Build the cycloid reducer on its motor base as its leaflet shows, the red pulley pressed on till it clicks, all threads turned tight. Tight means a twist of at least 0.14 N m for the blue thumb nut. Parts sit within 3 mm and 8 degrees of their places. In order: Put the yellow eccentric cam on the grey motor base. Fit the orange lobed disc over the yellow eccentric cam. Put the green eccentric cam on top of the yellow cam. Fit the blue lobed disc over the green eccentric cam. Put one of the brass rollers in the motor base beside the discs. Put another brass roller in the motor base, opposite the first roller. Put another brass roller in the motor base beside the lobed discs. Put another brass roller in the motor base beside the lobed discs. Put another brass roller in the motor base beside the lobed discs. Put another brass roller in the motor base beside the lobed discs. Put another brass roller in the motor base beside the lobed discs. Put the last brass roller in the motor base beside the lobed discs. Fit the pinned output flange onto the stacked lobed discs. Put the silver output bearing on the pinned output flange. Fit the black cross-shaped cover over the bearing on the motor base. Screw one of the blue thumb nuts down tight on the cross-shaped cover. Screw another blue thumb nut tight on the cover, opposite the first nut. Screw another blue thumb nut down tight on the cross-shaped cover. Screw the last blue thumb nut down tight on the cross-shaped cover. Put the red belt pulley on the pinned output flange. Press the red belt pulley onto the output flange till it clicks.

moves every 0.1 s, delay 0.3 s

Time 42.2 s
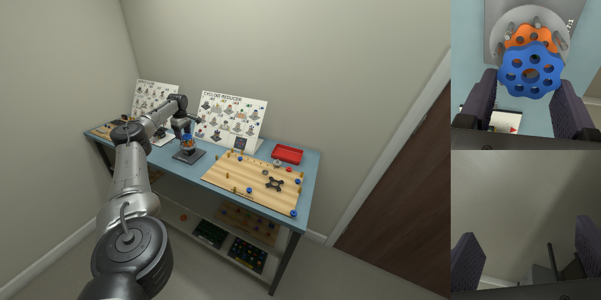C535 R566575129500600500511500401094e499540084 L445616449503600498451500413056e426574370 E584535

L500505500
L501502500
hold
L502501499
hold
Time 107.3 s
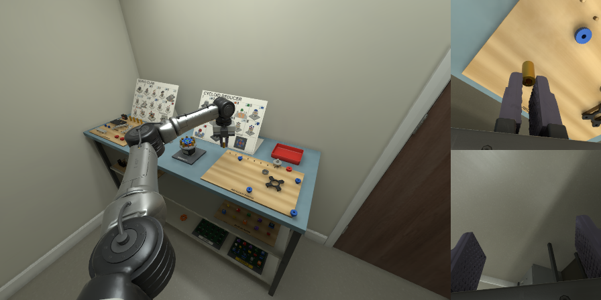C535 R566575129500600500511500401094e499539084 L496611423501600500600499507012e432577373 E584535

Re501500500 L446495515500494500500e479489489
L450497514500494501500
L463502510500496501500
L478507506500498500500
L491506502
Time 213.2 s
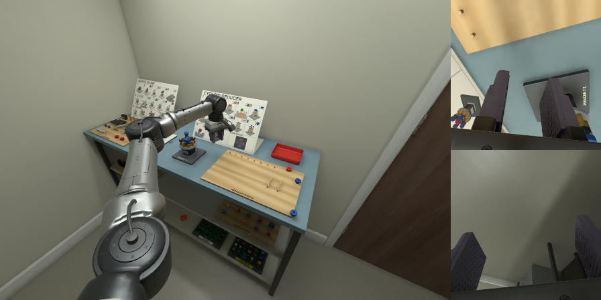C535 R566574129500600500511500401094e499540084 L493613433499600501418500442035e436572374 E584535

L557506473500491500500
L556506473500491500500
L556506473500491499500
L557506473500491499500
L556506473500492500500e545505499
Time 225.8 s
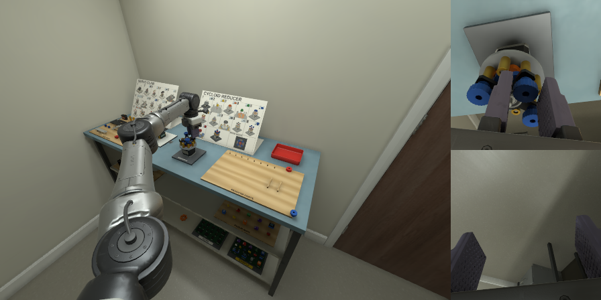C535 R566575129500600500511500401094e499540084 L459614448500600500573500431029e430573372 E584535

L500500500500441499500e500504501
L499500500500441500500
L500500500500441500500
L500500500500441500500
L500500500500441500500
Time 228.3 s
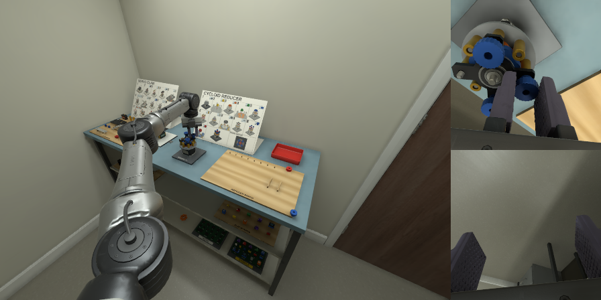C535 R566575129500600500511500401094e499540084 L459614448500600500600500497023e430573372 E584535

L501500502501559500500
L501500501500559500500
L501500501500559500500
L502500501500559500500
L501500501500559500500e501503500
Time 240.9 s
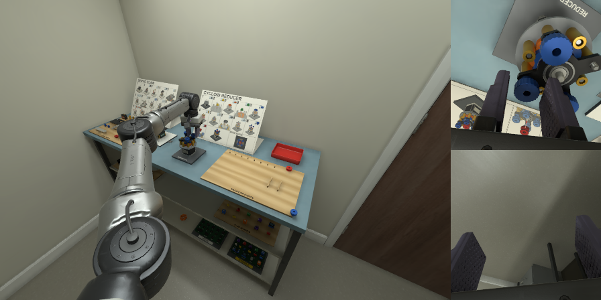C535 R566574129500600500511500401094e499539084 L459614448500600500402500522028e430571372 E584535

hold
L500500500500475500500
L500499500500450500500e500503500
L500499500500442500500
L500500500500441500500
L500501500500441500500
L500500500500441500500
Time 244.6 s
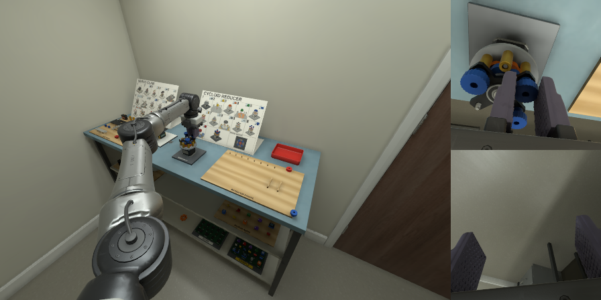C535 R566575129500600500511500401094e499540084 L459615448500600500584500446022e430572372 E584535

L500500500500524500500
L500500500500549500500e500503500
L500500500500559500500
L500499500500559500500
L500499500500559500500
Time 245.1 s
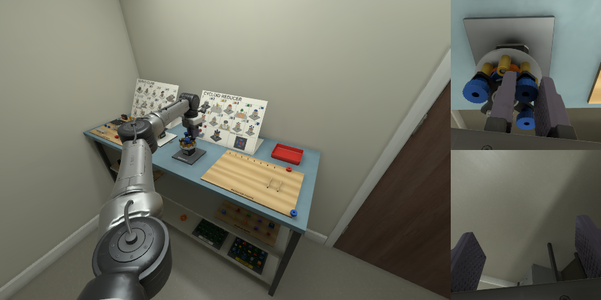C535 R566575129500600500511500401094e499540084 L459615448500600500560500420022e430573372 E584535

L500499500500559500500
L500499501500559500500
L500499501500555500500
L500499501500535500500
L500499501500513500500
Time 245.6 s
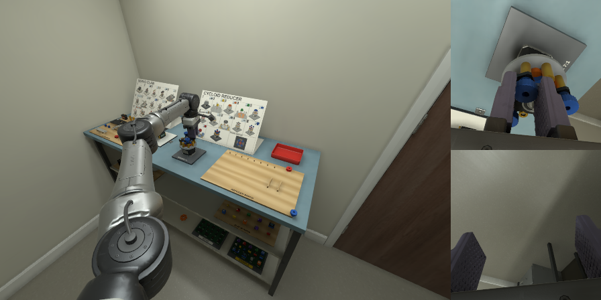C535 R566575129500600500511500401094e499540084 L459614448500600500465500406022e430573372 E584535

hold
hold
L500499501501525500500
L500499501501546500500
L500499501500534500500
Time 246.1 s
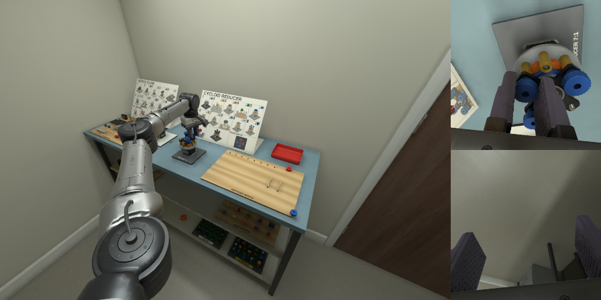C535 R566575129500600500511500401094e499540084 L459615448500600499422500437022e430572372 E584535

L500499501500513500490
hold
hold
hold
L501500500
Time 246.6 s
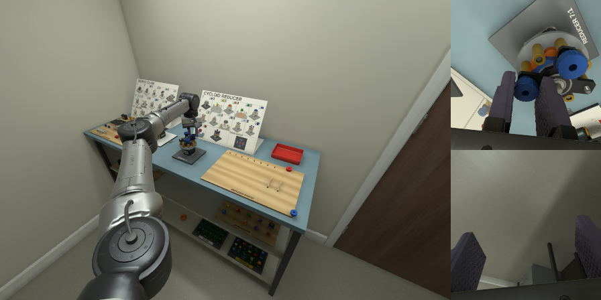C535 R566575129500600500511500401094e499540084 L459614448500600500403500477024e430572372 E584535

hold
hold
hold
L500500500500501500510
L500500500500501500505
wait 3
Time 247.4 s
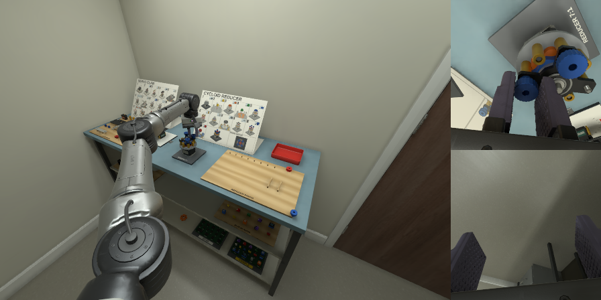C535 R566575129500600500511500401094e499540084 L459614448500600500403500477025e430572372 E584535

hold
hold
hold
L501492499500499500500
L504485497500497500500
L515487487500493500500
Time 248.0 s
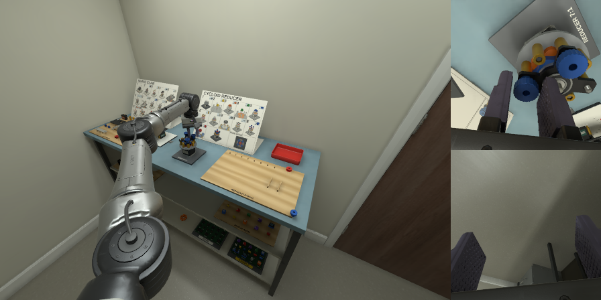C535 R566575129500600500511500401094e499540084 L459614448500600500402500478029e430572372 E584535

L527494475500487500506e487502495
L536500465500480500500
L542504459500474499500
L545506458499470499500
L546506458499467499500
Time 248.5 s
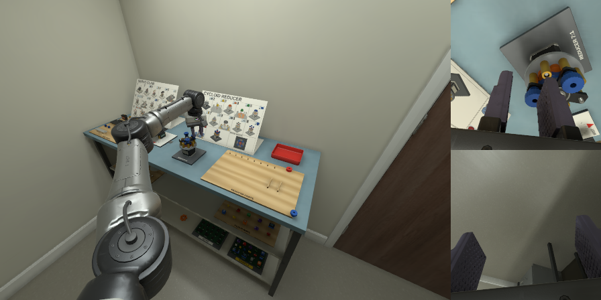C535 R566575129500600500511500401094e499540084 L467610441500600501407500463029e427572370 E584535

L546506457499463500500
L545506457499461500500e510503505
L546507457499459499500e513506506
L546506457500458499500
L546506457500457500500
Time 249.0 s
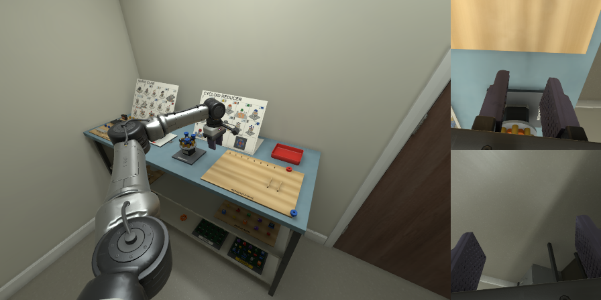C535 R566575129500600500511500401094e499540084 L491613418500600500445500416035e425572369 E584535

L546506457499457500500
L546507457499457499500
L546507457499457499500
L546506457499458500500
L546506457499459500500
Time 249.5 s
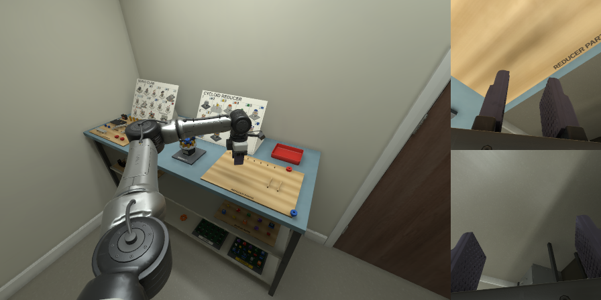C535 R566575129500600500511500401094e499540084 L518616392500600501530501405035e439573374 E584535

L546506457500460500500
L545506458500462499500
L544506458500465499500
L543507458500468500500
Re500500500 L542513460500472500500e549506495
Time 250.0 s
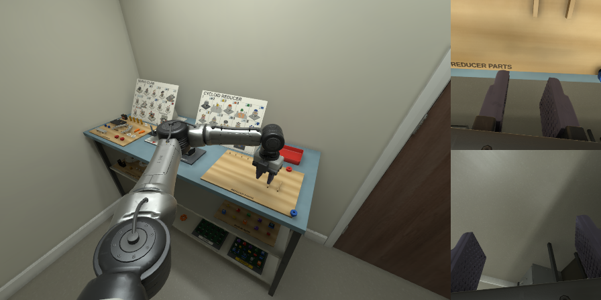C535 R566575129500600500511500401094e499540084 L541619371500600500584501446035e457575378 E584535

L536519466500477499500
L523522478500483499500
L510522490499490500500
L503514498
L500504501500499500500
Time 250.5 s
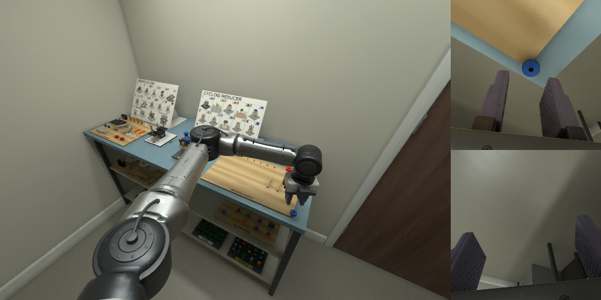C535 R566574129500600500511500401094e499540084 L563627350500600501600500498035e486580376 E584535

hold
hold
L499508500
L498517500
L498519500
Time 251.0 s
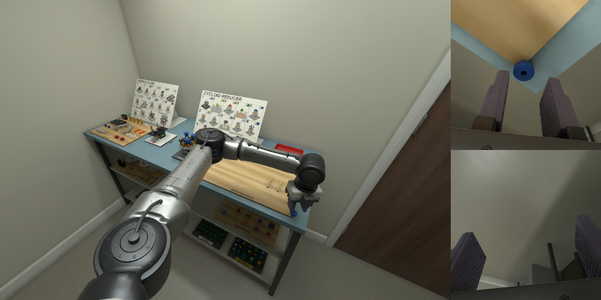C535 R566575129500600500511500401094e499540084 L564631349500600500600500502035e487581375 E584535

L499516500
L500510500
L500503500
hold
L500499500500500500484
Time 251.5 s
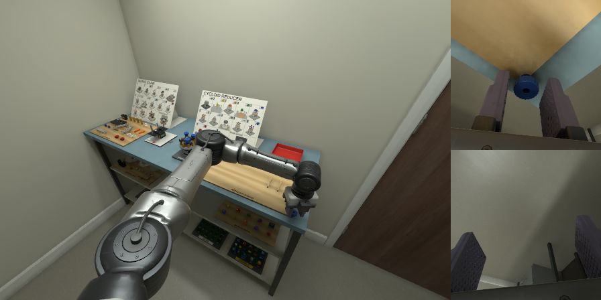C535 R566575129500600500511500401094e499540084 L564639349499600500600501502035e487583375 E584535

hold
L500500500
hold
hold
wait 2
L500500500500500500493
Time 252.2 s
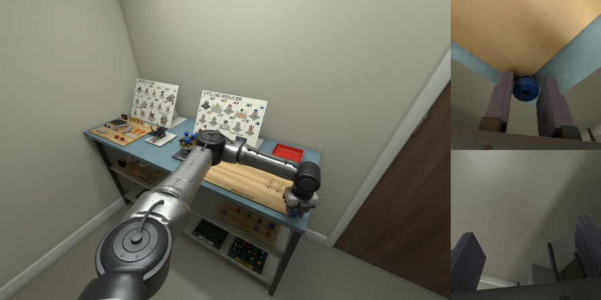C535 R566575129500600500511500401094e499540084 L564639349500600500600500502024e487584375 E584535

L500500500500500500504
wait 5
L499488501500498500500
L496475503500496500500
L486468511500491499500
L474468521500486500500
L462475530500481500500
L455484536500478500500
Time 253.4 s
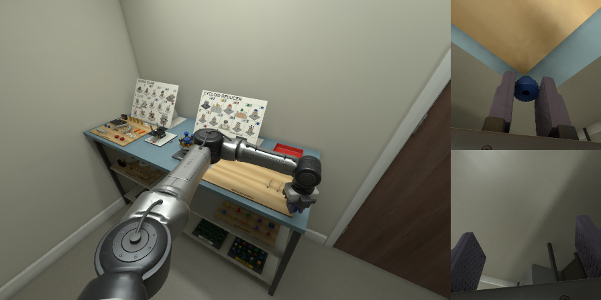C535 R566575129500600500511500401094e499540084 L562632350500600500600500506024e485582376 E584535

L452490537500475501500
L451492537500473501500
L452492538500472500500e448494496
L452492538500470500500
L452492538500469500500
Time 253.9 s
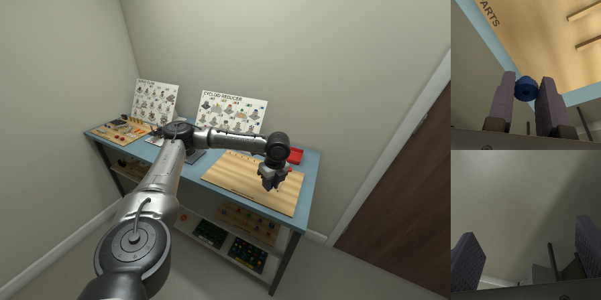C535 R566575129500600500511500401094e499540084 L537621370500600500587500550024e455575378 E584535

L452492538500468500500
L452492538500467500500
L452492538500467501500
L452492538500467501500e471497487
L452492538500467500500e473500487
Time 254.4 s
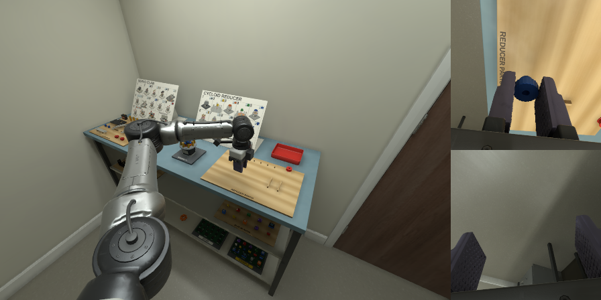C535 R566574129500600500511500401094e499540084 L513617389501600500549500587024e435573373 E584535

L452492537500468500500e477499488
L451492537501469500500e482497490
L451492538501469501500e485498491
L452492538500470501500e491496494
L452492538500473500500e494496496
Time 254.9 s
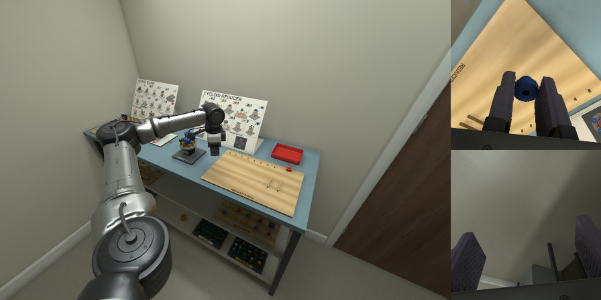C535 R566574129500600500511500401094e499540084 L486612409501600499488501599024e419571366 E584535

L452492539501474500500
L452492539501476500500
L454493537500479501500
L459498532500484501500
L468503526501489501500
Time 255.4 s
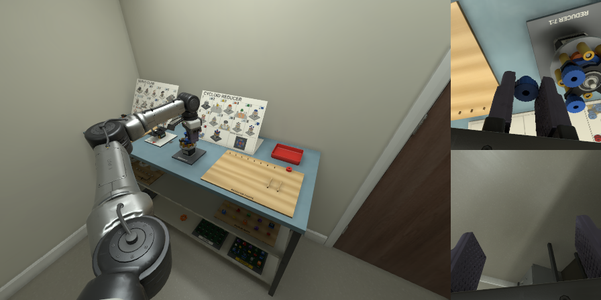C535 R566575129500600500511500401094e499540084 L459608430501600500439501579024e413569363 E584535

L482510516501494501500
L494515506501498500500
L501511501
L501504500
L501500501500500501500
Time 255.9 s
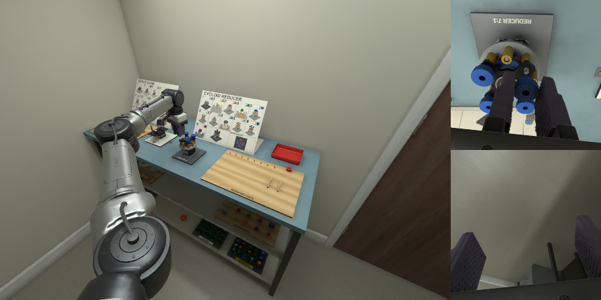C535 R566575129500600500511500401094e499540084 L442610443500600500422500562024e418569366 E584535

hold
L501500500500500500505
L500504500
L500507500500504500500
L500505500500525500500
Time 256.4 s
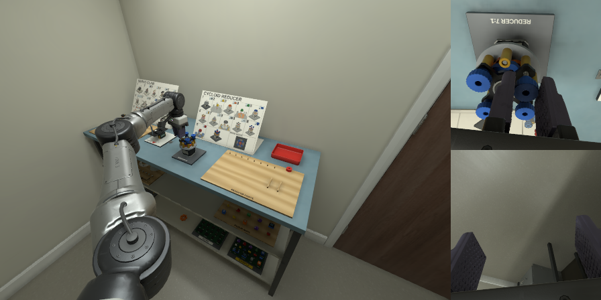C535 R566575129500600500511500401094e499540084 L442612444500600500422500562024e418570366 E584535

L500502500500547500500
L500501500500556500500
L500501500500558500500
L500501500500559500500
L500501500500558500500
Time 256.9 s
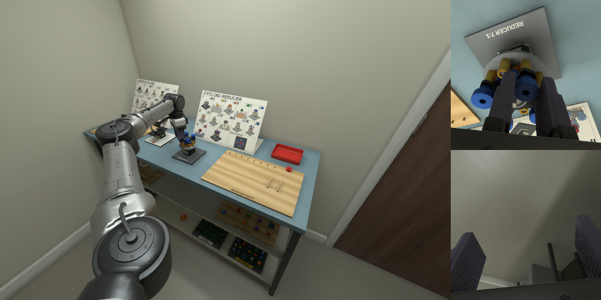C535 R566575129500600500511500401094e499540084 L442614444500600500459500591024e418571366 E584535

L500501500500558500500
L500501501500559500500
L500501501500559500500
L500501501500559500500
L500501500500559500500
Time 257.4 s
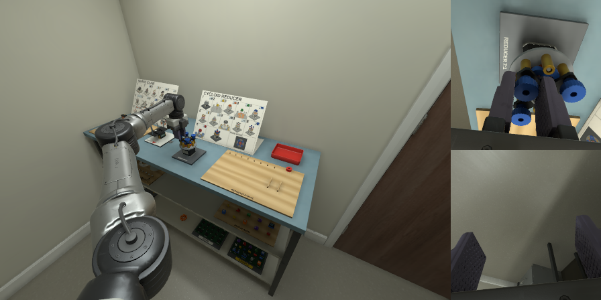C535 R566575129500600500511500401094e499540084 L442614443500600500571500570024e418571366 E584535

L500501500500558500500
L500500500500559500500
L500500500500559500500
L500500500500558500500
L500500500500558500500
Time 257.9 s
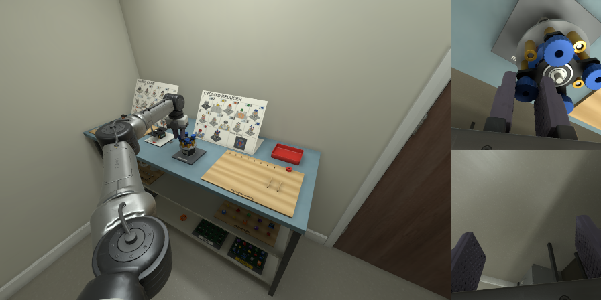C535 R566575129500600500511500401094e499540084 L442614444500600500597500478023e418571366 E584535

L500500500500559500500
L500500500500558500500
L500500501500558500500
L500500501500559500500
L500500501501559500500
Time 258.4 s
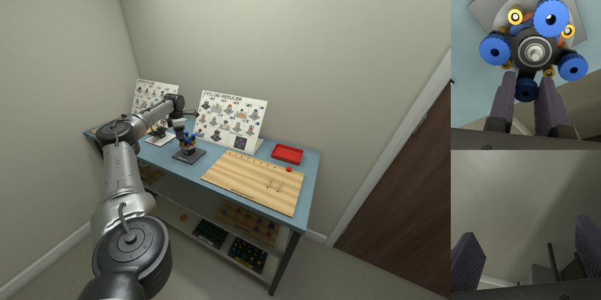C535 R566575129500600500511500401094e499540084 L442614444500600500512500401023e418572366 E584535

L500500501501558500500
L500500501500559500500
L500500501500559500500
L500500501500559500500
L500500501500554500500
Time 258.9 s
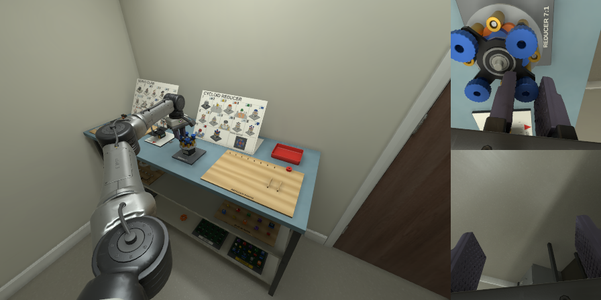C535 R566575129500600500511500401094e499540084 L442614444500600500423500436023e418572366 E584535

L500500501500534500500
hold
hold
hold
L500500501500500500510
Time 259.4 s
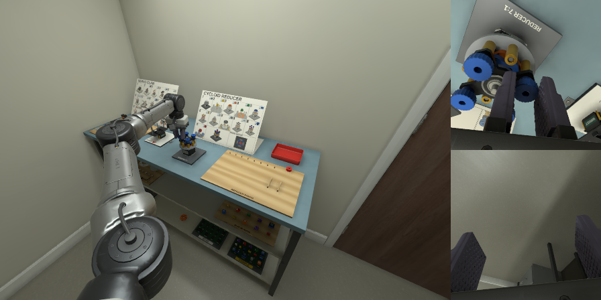C535 R566575129500600500511500401094e499540084 L442614444500600500401500516023e418572366 E584535

L500500501500500500506
hold
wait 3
L500500500501487500500
L500500500501463500500
L500500499500446500500e499502499
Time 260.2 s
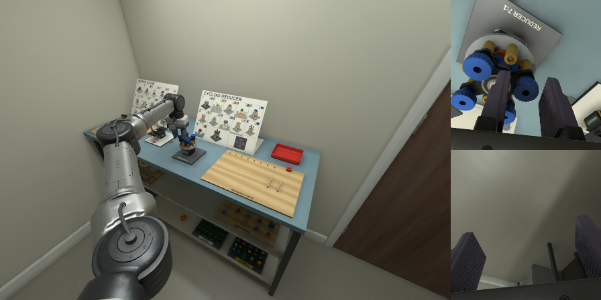C535 R566575129500600500511500401094e499540084 L442614444500600500401500517033e418572366 E584535

L500500499500442499500
L500500500500441500500
L500500500500441500500
L501500500500441500500
L500500500500440500500
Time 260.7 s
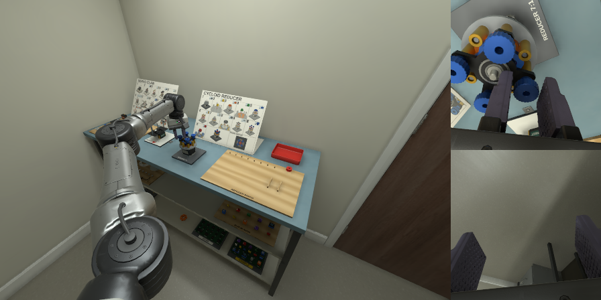C535 R566574129500600500511500401094e499540084 L442614444500600500414500449029e418572365 E584535

L500500500500440500500
L500500500500441500500
L500500500500441500500
L500500500500441500500
L500500500500441500500e500504500
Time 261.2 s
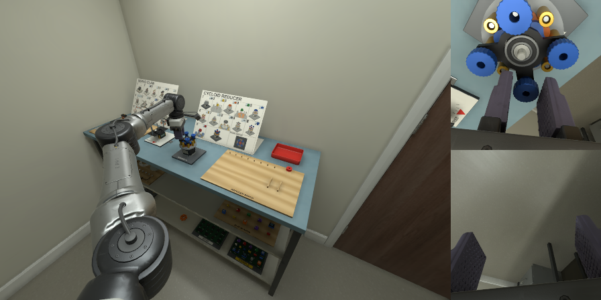C535 R566574129500600500511500401094e499540084 L442614444500600500520500402029e418571366 E584535

L500500500500441499500
L500500500500441499500
L500500500500441500500
L500500500500441500500
L500500500500441500500
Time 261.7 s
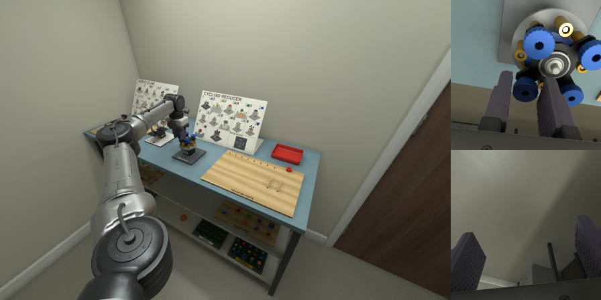C535 R566575129500600500511500401094e499540084 L442614444500600500593500464029e418573366 E584535

L500500500500441500500
L500500500500441500500
L500500500500441500500
L500500500500441500500
L500500500500441500500
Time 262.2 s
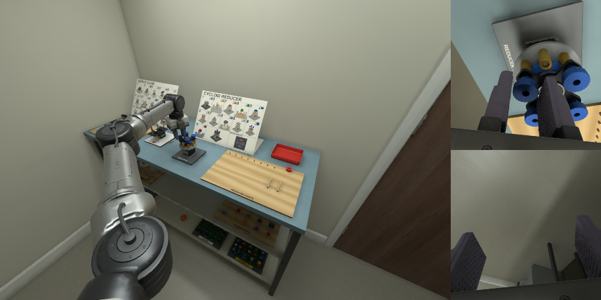C535 R566575129500600500511500401094e499540084 L442614444500600500564500577029e418572366 E584535

L500500500500441500500
L500500500500441500492
L500500500500441500500
L500500500500467500500
L500500500500515500500
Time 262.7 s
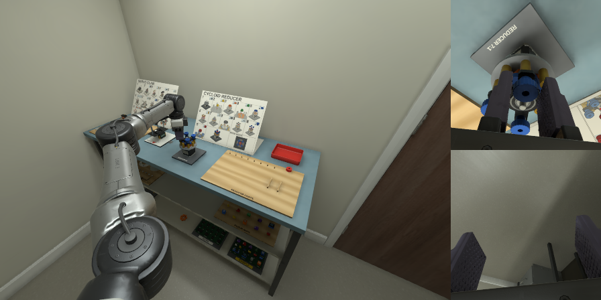C535 R566575129500600500511500401094e499540084 L442614444500600500470500595029e418571366 E584535

L500500500500548500500
L500500500500558500497
L500500500500559500497
L500500500500560500500
L500500500500560500500
